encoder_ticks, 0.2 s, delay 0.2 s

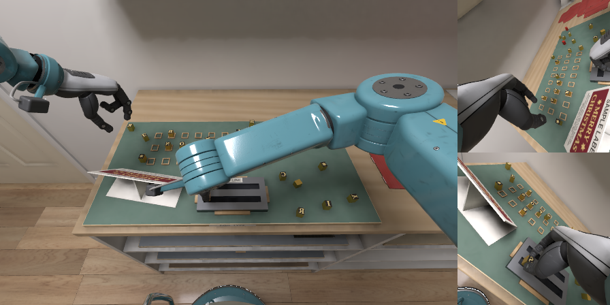R joints 90 4 -102 110 54 -89 110, 374 54 65, -19 0 -98, 98 1 -19, 5, tips 15 33 124, 15 61 125, 7 45 65. L joints 81 68 -64 116 81 -66 13, 484 255 208, 0 0 -100, -82 57 0, 19, tips 15 -23 125, 16 -70 126, 6 -43 74. Torso joints 311. Base. Head 0 52. Camera 143 0 520, 62 0 -78, 0 -100 0
3077,2089,882,3297,2665,1041,3299,5,15,33,124,15,61,125,7,45,65,2969,2816,1318,3373,2971,1295,2201,19,15,-23,125,16,-70,126,6,-43,74,311,0,0,2048,2047,2635

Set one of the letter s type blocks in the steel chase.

3063,2084,870,3282,2646,1053,3296,0,16,41,122,16,54,123,7,45,64,2969,2816,1318,3373,2971,1295,2201,18,15,-23,125,15,-70,126,6,-44,75,311,0,0,2048,2045,2635
